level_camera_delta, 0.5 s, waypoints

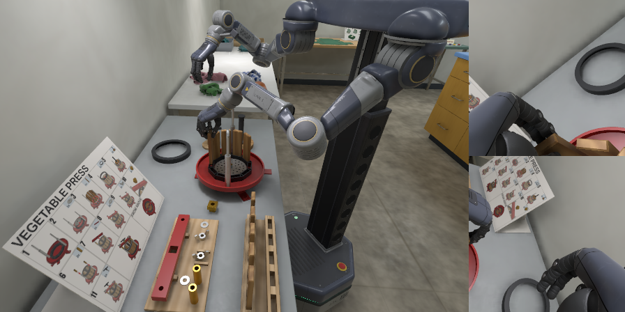R -118 305 1034, 0 100 0, -75 0 -66, 27, tips 15 26 125, 24 68 126, 6 68 125, -10 41 66, -21 39 60. L -88 460 840, -2 100 2, 100 3 -9, 7, tips 16 -35 124, 23 -57 126, 6 -57 125, -10 -43 56, -22 -42 51. Base. Camera 666, 1 55 83, 100 -1 0

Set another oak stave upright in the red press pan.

R500500500500500500501t500500500m500500500r500500500l501500499 L499503499501500500493t502480493i498513495m499508496r500500500l500500500 B500500500
